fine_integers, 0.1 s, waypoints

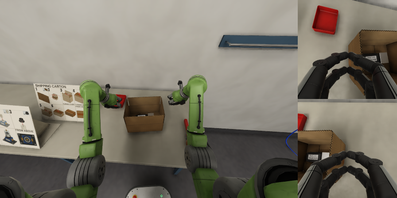R 581 -191 229, 46 19 -87, 10 -98 -16, 0, tips 18 -7 146, 18 6 146, -18 6 146, -18 -7 146. L 577 181 224, 46 -18 -87, -8 -98 16, 0, tips 18 7 146, 18 -5 146, -18 -6 147, -18 6 147. Base. Head -3 44. Camera 115 -5 712, 72 -4 -70, -5 -100 0
58119,-19093,22859,-28724,-805,-7093,0,1826,-690,14574,1842,596,14618,-1842,623,14608,-1842,-690,14609,57657,18131,22412,28790,-518,7159,0,1830,735,14613,1842,-519,14640,-1842,-629,14673,-1842,595,14683,0,0,0,-543,7672

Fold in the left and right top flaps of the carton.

58136,-16597,18974,-28709,-797,-7097,12,1825,-428,14493,1842,323,14427,-1842,297,14413,-1842,-276,14476,57700,16474,18640,28719,-639,7158,0,1830,354,14488,1842,-19,14413,-1842,-30,14426,-1842,88,14413,65,-14,-2,-560,7711
